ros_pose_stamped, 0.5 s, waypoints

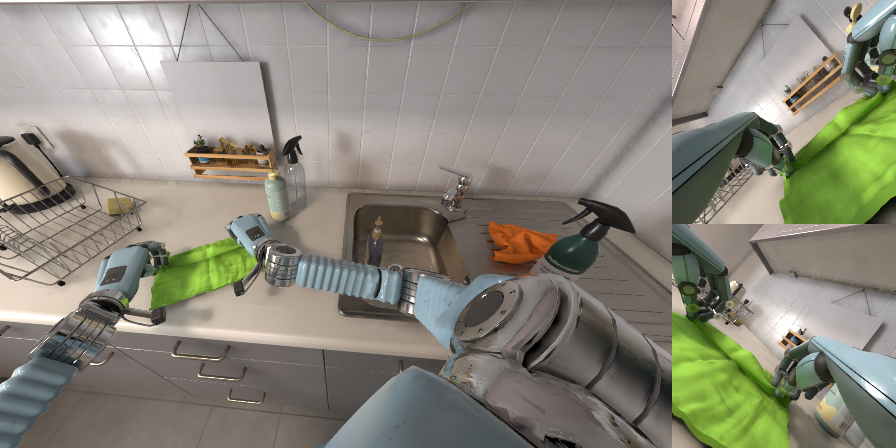R 624 -147 31, 46 0 -89, 89 0 46, 0, tips 16 80 126, 25 92 128, 7 92 128, -11 90 123, -28 93 106. L 676 50 30, 42 -19 -89, -81 36 -46, 0, tips 16 -79 126, 24 -93 127, 7 -93 128, -11 -90 123, -28 -93 106. Camera 105 -55 481, 58 -49 -65, -65 -76 0
right_pose: {position: {x: 0.6241, y: -0.1467, z: 0.0309}, orientation: {x: 0.687, y: 0.686, z: 0.168, w: 0.171}}
right_gripper: {position: 0.0000}
right_thumb: {thumb_x: 0.0158, thumb_y: 0.0804, thumb_z: 0.1259}
right_index: {index_x: 0.0253, index_y: 0.0916, index_z: 0.1280}
right_middle: {middle_x: 0.0070, middle_y: 0.0925, middle_z: 0.1285}
right_ring: {ring_x: -0.0113, ring_y: 0.0901, ring_z: 0.1228}
right_little: {little_x: -0.0278, little_y: 0.0925, little_z: 0.1062}
left_pose: {position: {x: 0.6756, y: 0.0499, z: 0.0303}, orientation: {x: -0.530, y: 0.814, z: -0.201, w: 0.128}}
left_gripper: {position: 0.0000}
left_thumb: {thumb_x: 0.0157, thumb_y: -0.0791, thumb_z: 0.1264}
left_index: {index_x: 0.0244, index_y: -0.0928, index_z: 0.1271}
left_middle: {middle_x: 0.0067, middle_y: -0.0928, middle_z: 0.1275}
left_ring: {ring_x: -0.0111, ring_y: -0.0899, ring_z: 0.1226}
left_little: {little_x: -0.0277, little_y: -0.0929, little_z: 0.1058}

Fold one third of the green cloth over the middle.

right_pose: {position: {x: 0.6243, y: -0.1468, z: 0.0312}, orientation: {x: 0.687, y: 0.686, z: 0.168, w: 0.171}}
right_gripper: {position: 0.0261}
right_thumb: {thumb_x: 0.0167, thumb_y: 0.0679, thumb_z: 0.1268}
right_index: {index_x: 0.0246, index_y: 0.1121, index_z: 0.1274}
right_middle: {middle_x: 0.0068, middle_y: 0.1108, middle_z: 0.1275}
right_ring: {ring_x: -0.0113, ring_y: 0.1104, ring_z: 0.1228}
right_little: {little_x: -0.0274, little_y: 0.1134, little_z: 0.1062}
left_pose: {position: {x: 0.6758, y: 0.0498, z: 0.0302}, orientation: {x: -0.530, y: 0.814, z: -0.201, w: 0.128}}
left_gripper: {position: 0.0265}
left_thumb: {thumb_x: 0.0168, thumb_y: -0.0685, thumb_z: 0.1261}
left_index: {index_x: 0.0244, index_y: -0.1113, index_z: 0.1277}
left_middle: {middle_x: 0.0060, middle_y: -0.1114, middle_z: 0.1270}
left_ring: {ring_x: -0.0111, ring_y: -0.1111, ring_z: 0.1228}
left_little: {little_x: -0.0274, little_y: -0.1139, little_z: 0.1061}
